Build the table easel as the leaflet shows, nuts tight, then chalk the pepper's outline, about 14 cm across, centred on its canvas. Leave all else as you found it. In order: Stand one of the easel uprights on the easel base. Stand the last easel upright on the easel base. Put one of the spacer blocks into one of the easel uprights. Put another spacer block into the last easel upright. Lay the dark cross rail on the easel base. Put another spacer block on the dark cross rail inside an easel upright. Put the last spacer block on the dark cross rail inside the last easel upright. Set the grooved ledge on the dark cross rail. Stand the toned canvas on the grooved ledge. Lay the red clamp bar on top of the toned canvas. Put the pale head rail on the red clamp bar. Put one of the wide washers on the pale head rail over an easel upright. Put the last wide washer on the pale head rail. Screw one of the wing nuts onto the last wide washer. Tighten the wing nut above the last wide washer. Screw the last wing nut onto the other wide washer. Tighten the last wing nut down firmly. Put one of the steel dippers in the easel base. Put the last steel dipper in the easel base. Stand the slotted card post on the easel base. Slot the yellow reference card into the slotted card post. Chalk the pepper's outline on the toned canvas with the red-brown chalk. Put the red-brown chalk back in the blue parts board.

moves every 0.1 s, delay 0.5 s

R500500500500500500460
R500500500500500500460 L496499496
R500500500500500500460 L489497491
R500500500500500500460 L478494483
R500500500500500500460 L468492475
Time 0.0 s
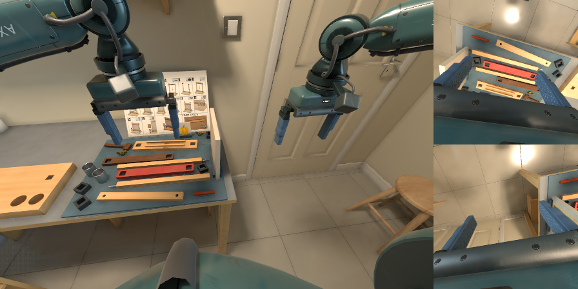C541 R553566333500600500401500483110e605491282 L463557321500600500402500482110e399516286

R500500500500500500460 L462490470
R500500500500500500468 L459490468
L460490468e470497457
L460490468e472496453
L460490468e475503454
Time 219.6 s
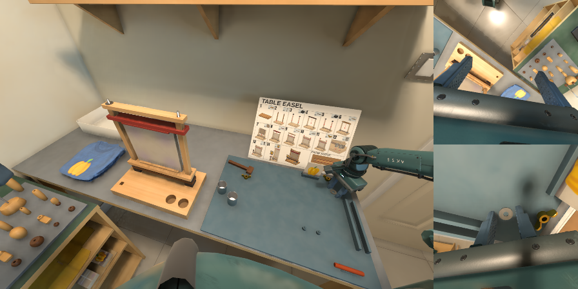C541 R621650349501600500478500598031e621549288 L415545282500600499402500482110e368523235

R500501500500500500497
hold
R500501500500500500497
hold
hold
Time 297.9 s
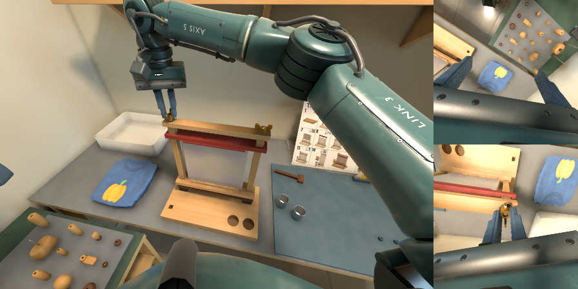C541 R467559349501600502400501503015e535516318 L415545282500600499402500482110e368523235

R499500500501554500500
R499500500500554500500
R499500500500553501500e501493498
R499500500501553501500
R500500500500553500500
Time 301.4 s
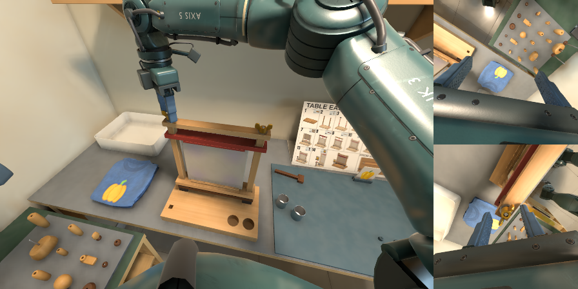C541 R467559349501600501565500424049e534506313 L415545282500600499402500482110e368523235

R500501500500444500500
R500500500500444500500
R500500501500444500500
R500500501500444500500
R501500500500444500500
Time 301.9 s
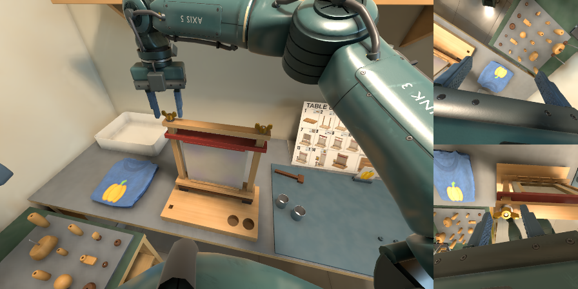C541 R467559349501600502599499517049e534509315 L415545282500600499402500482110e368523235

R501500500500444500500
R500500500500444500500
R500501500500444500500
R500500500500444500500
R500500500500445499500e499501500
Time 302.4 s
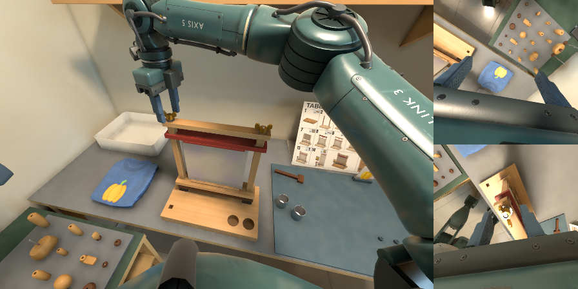C541 R467559349501600502535498594049e535512316 L415545282500600499402500482110e368523235

R500500500500444499500
R500500500500444500500
R500501500499444500500
R500500500500444500500
R500500500500444500500
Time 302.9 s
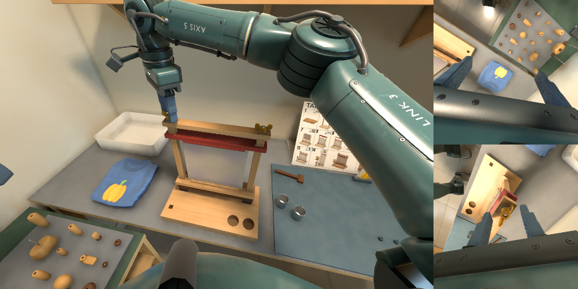C541 R467559349501600502437499577049e535515317 L415545282500600499402500482110e368523235

R500500500500444500500
R500500500500444500500
R500500500500448499500
R500500500500467499500
R500500500500488500500
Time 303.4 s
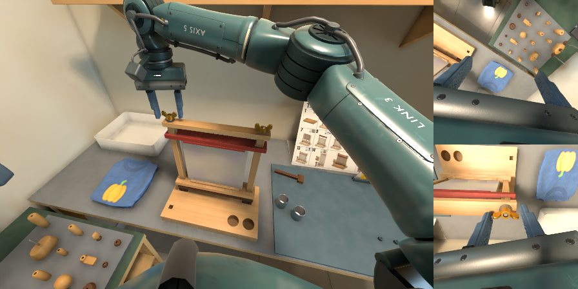C541 R467559349501600502401501485049e535517318 L415545282500600499402500482110e368523235

hold
hold
hold
R500500500500500500460
R500500500500500500460
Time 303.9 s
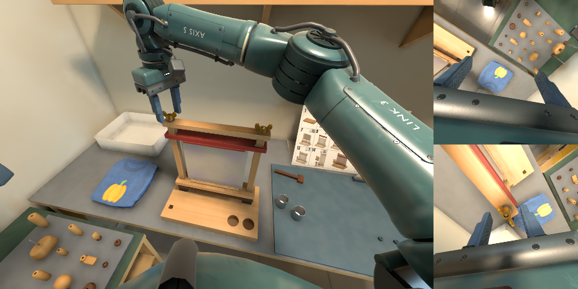C541 R467559349501600502444502417049e535519318 L415545282500600499402500482110e368523235

R500500500500500500460
R500500500500500500462
hold
hold
hold
hold
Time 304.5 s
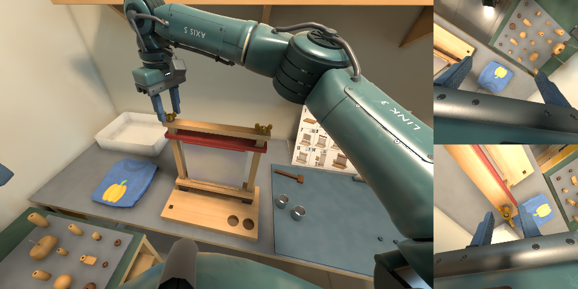C541 R467559349501600502444502417033e535519318 L415545282500600499402500482110e368523235

R500500500500504500500
R500500500500523500500
R500500500500544500500
R500500500500554500500
R500500500500556500500e500494498
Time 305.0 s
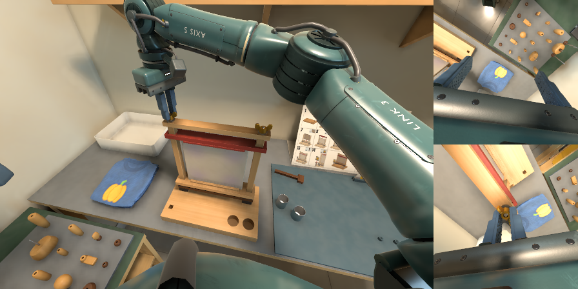C541 R467559349501600502444502417015e535519318 L415545282500600499402500482110e368523235

R500500500500556500500
R500500500500555500500
R500500500500556500500
R500500500501556500500
R499500500501556500500
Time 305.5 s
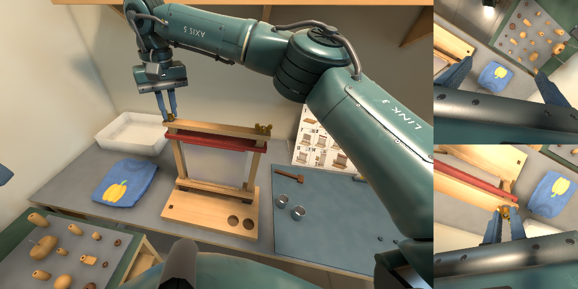C541 R467559349501600502402502478015e535517318 L415545282500600499402500482110e368523235

R500500500501556500500
R500500500501556501500
R500500501501556501500
R500500501500556500500
R499500500500557500500
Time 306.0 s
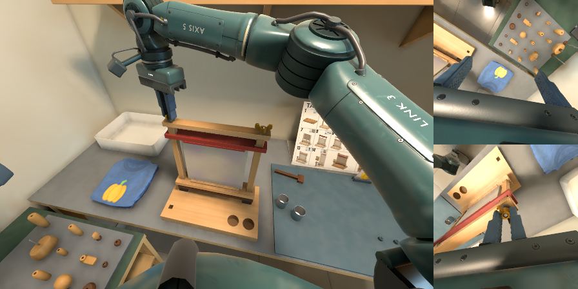C541 R467559349501600501431500573015e535515317 L415545282500600499402500482110e368523235

R499500500501557500500e500492497
R500500500501556500500
R500500500500555500500
R500500500500556500500
R500499500500557500500
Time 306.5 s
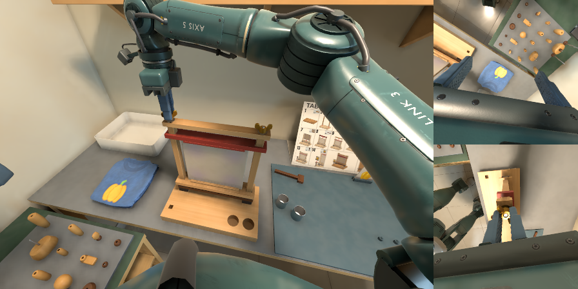C541 R467559349501600501528498596015e535513316 L415545282500600499402500482110e368523235

R499499500500556500500
R499499500501556500500
R499499500501556500500
R500499500500556500500
R499499500500556501500e498491495
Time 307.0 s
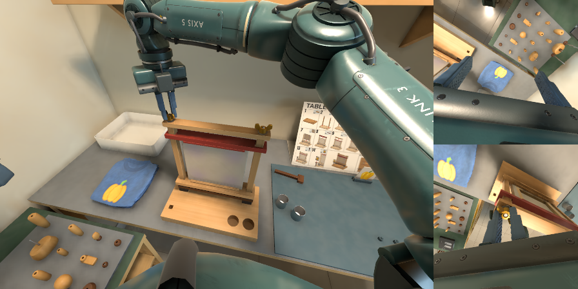C541 R468560349501600501594499535015e535511315 L415545282500600499402500482110e368523235

R499499500500556500500
R499499500500556500500
R499499500500556501500
R499499499500552501534
R500499499500532500500
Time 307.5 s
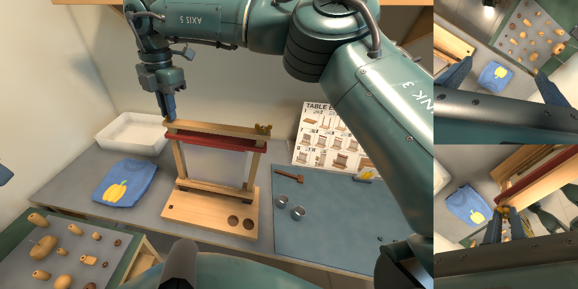C541 R468560349501600501578500437015e534508314 L415545282500600499402500482110e368523235

R500499500500512500500
hold
hold
hold
R500501500500496500500
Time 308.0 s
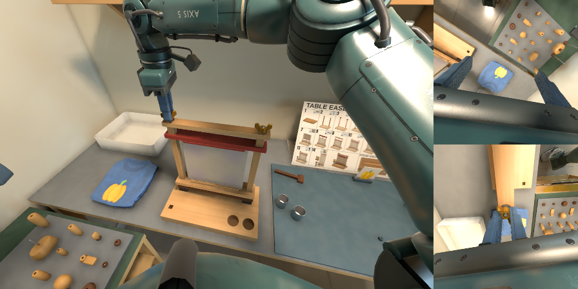C541 R467559349501600501489502401025e533503311 L415545282500600499402500482110e368523235

R500501500500478500500
R500500500500458500500
R500500500500448500500
R501500500500447500500
R501500500500447500500
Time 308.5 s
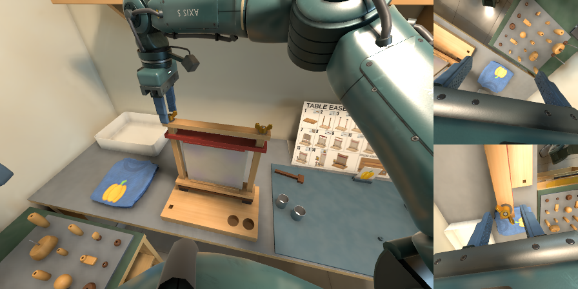C541 R467559349501600502487502401049e533503311 L415545282500600499402500482110e368523235

R500500500501447500500
R500500500501447500500
R500500500500446499500
R500500500500446499500
R500500500500446500500
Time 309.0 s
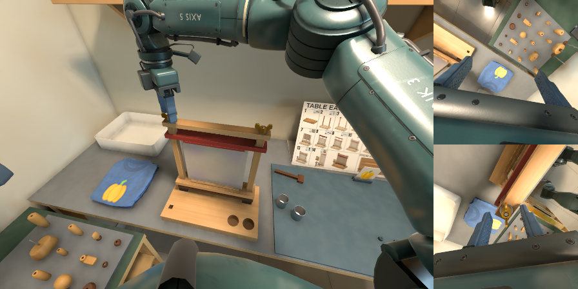C541 R468560349501600501563501422049e534506313 L415545282500600499402500482110e368523235

R500501500500447500500
R500500500500446500500e500502501
R500500500500447500500
R500500500500447500500
R501500501500447500500
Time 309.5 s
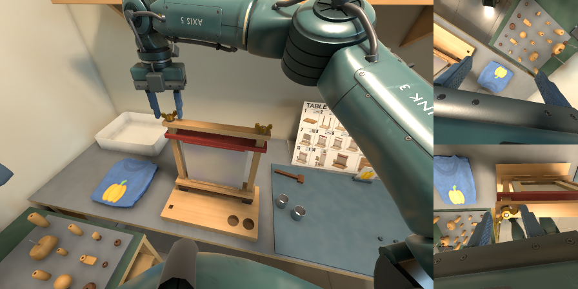C541 R467559349501600502599499510049e534510315 L415545282500600499402500482110e368523235

R500500501500446500500
R500500500500446500500
R500500500500446499500
R500500500500447499500
R500500500500450500500
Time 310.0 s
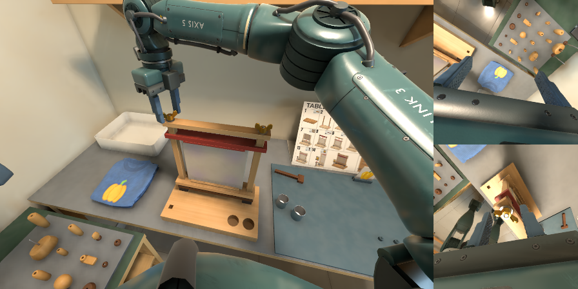C541 R467559349501600502546498589049e535512316 L415545282500600499402500482110e368523235

R500501500500469500500
R500500500500489500500
hold
R500500500
R500500500500500500460
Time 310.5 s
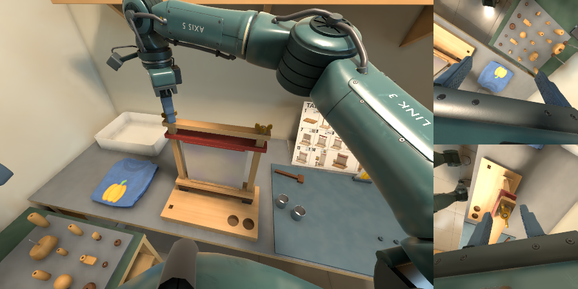C541 R467559349501600502443499582049e535515317 L415545282500600499402500482110e368523235

R500500500500500500460
R500500500500500500460
R500500500500500500461
hold
hold
hold
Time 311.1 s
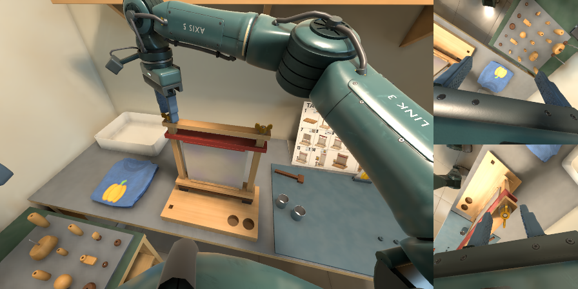C541 R467559349501600502435499576048e535515317 L415545282500600499402500482110e368523235

hold
R500500500500504500500
R500500500500522500500
R500500500500542500500
R500500500500552500500
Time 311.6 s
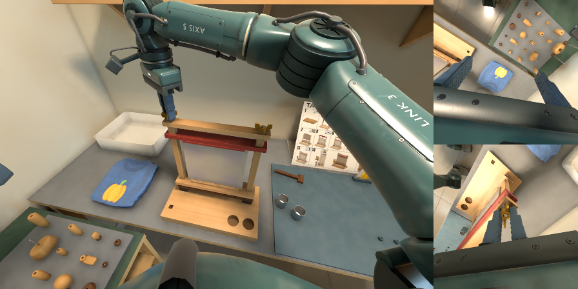C541 R467559349501600502435499576015e535515317 L415545282500600499402500482110e368523235

R500500500500553500500e499494498
R500500500500553500500
R500500500500554501500
R500500500500554501500
R500500500500554500500
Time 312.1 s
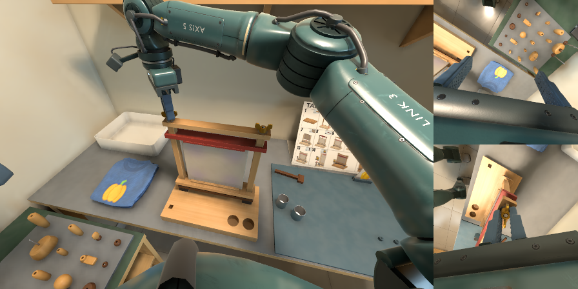C541 R467559349501600502463499593015e535515317 L415545282500600499402500482110e368523235

R499500500500554500500
R499500500500553500500
R499500500500553500500
R499500500500554500500e498492496
R499500500500554500500
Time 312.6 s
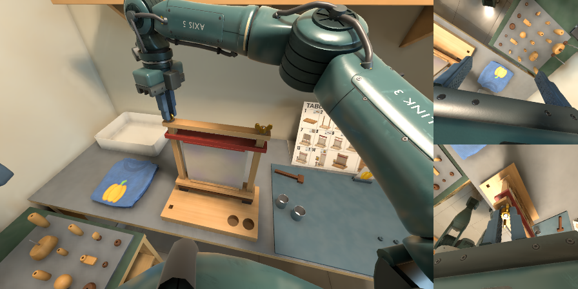C541 R468560349501600502557498582015e535512316 L415545282500600499402500482110e368523235

R499500500501554500500
R499500500501554500500
R499500500500553500500
R499500500500554501500
R499500500500554501500
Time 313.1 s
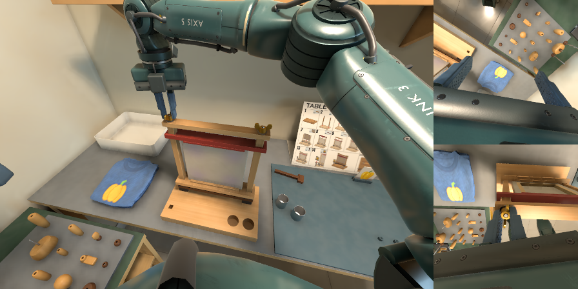C541 R467560349501600501600499496015e534510315 L415545282500600499402500482110e368523235

R499500500500554501500
R499500500500550500534
R499500500500532500500
hold
hold
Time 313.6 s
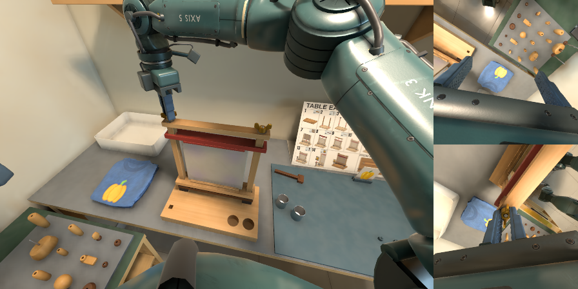C541 R467560349501600502551501414015e533506313 L415545282500600499402500482110e368523235

R501500500500500500500
R500500500
R500500500500496500500
R500500500500477500500
R500500500500456500500
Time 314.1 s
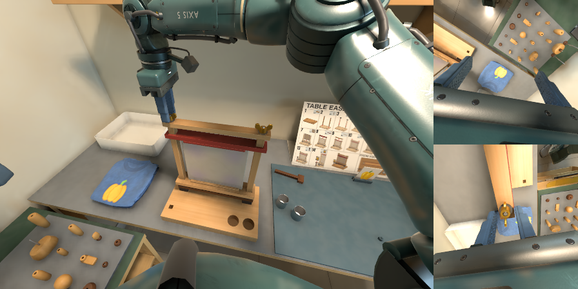C541 R467560349501600502485502401037e533504312 L415545282500600499402500482110e368523235

R501500500500446500500
R501500500500444500500
R500500500500444500500e501504502
R500500500500444500500
R500500500500445500500
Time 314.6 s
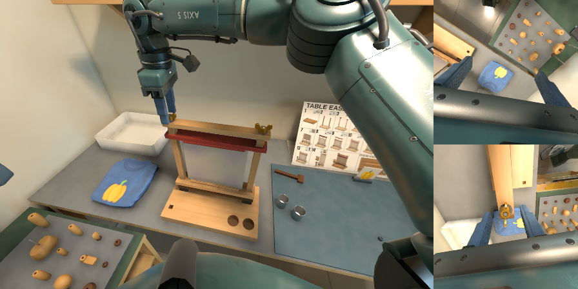C541 R467560349501600502499502400049e533505312 L415545282500600499402500482110e368523235

R500501501500445500500
R500500501500444500500
R500500500500444500500
R500500500500444500500
R500500500500444500500
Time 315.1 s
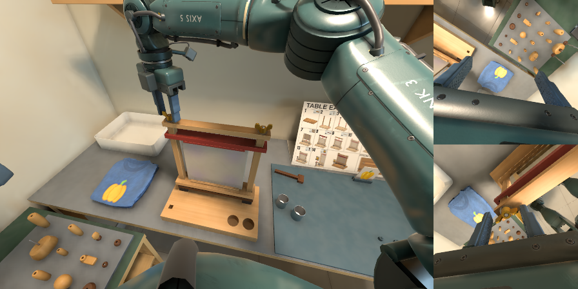C541 R467560349501600502585500448049e534507314 L415545282500600499402500482110e368523235

R500500500500444500500
R501501500500445500500
R501500500500444500500
R500500500500444500500
R500500500500445500500
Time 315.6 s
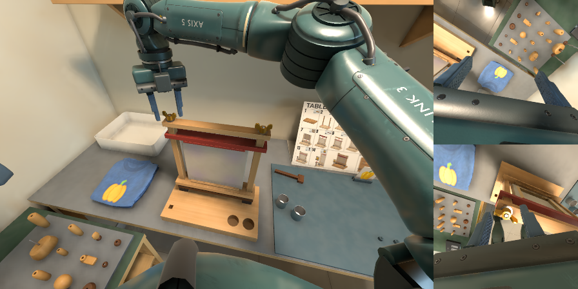C541 R467560349501600501588498547049e535511316 L415545282500600499402500482110e368523235

R500500500500444500500e500501501
R500500500500443500500
R500500500500444500500
R500501500500445500500
R500500500500444500500
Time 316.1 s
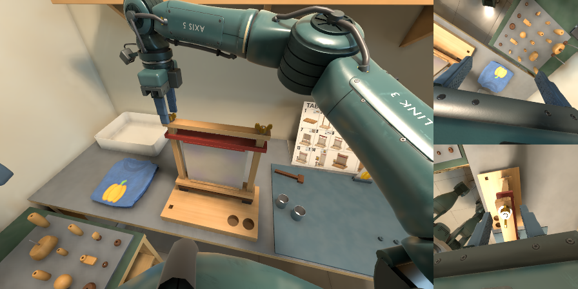C541 R467560349501600502494498600049e535515317 L415545282500600499402500482110e368523235

R500500500500444500500
R500500500500444499500
R500501500500444499500
R500500500500444500500
R500500500499444500500
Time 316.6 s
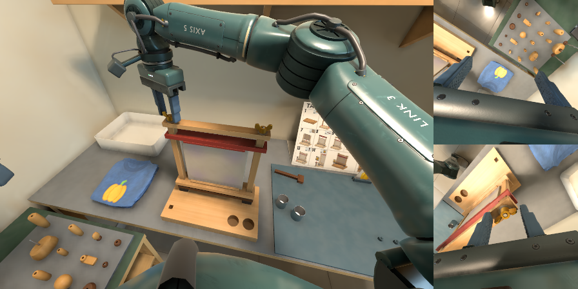C541 R467560349501600502416500554049e535516318 L415545282500600499402500482110e368523235

R500500500500448500500
R500500500500468500500
R501500500500488500500
R500500500
hold
